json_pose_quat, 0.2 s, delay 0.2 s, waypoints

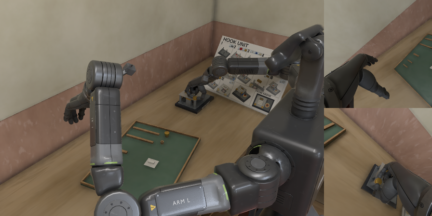R 548 -324 66, -1 1 -100, 100 8 -1, 8, tips 17 31 107, 18 64 107, 6 44 64, -10 42 57, -22 42 51. L 481 332 325, 0 0 -100, -100 0 0, 96, tips 15 12 123, 21 -106 124, 4 -106 125, -13 -107 122, -28 -104 102. Base. Camera -126 750 845, 53 -65 -55, -78 -63 -1
{"right": {"position": [0.548, -0.324, 0.066], "rotation": [0.008, -0.678, -0.735, 0.001], "gripper": 0.008, "thumb": [0.017, 0.031, 0.107], "index": [0.018, 0.064, 0.107], "middle": [0.006, 0.044, 0.064], "ring": [-0.010, 0.042, 0.057], "little": [-0.022, 0.042, 0.051]}, "left": {"position": [0.481, 0.332, 0.325], "rotation": [0.001, 0.707, -0.707, 0.000], "gripper": 0.096, "thumb": [0.015, 0.012, 0.123], "index": [0.021, -0.106, 0.124], "middle": [0.004, -0.106, 0.125], "ring": [-0.013, -0.107, 0.122], "little": [-0.028, -0.104, 0.102]}, "base": [0.000, 0.000, 0.000]}

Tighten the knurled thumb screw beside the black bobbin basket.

{"right": {"position": [0.549, -0.324, 0.066], "rotation": [0.002, -0.925, -0.381, 0.005], "gripper": 0.000, "thumb": [0.018, 0.037, 0.103], "index": [0.019, 0.058, 0.105], "middle": [0.006, 0.045, 0.064], "ring": [-0.010, 0.043, 0.056], "little": [-0.021, 0.042, 0.052]}, "left": {"position": [0.480, 0.333, 0.326], "rotation": [0.000, 0.707, -0.707, -0.001]}}
